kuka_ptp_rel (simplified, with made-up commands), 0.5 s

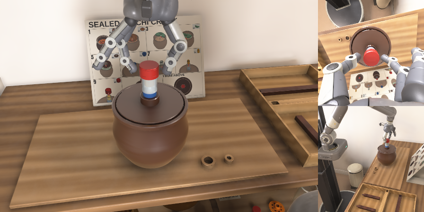R joints -9 29 20 94 -24 75 -63, 544 249 1151, -13 7 -99, 34 94 2, 57, tips 0 -41 175, 30 113 166, 0 40 178, -30 115 165. Torso joints 886. Base. Camera 19 356 1444, 77 -19 -61, -24 -97 0

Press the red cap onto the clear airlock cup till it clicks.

PTP_REL {A1 2.26, A2 -9.84, A3 1.08, A4 3.35, A5 0.36, A6 7.67, A7 -4.29}
GRIP(69.9)
SET_thumb({thumb_x 0.0, thumb_y -4.2, thumb_z 0.1})
SET_index({index_x 0.0, index_y 4.0, index_z -3.3})
SET_middle({middle_x 0.0, middle_y 4.7, middle_z 0.1})
SET_ring({ring_x 0.0, ring_y 4.9, ring_z -3.9})
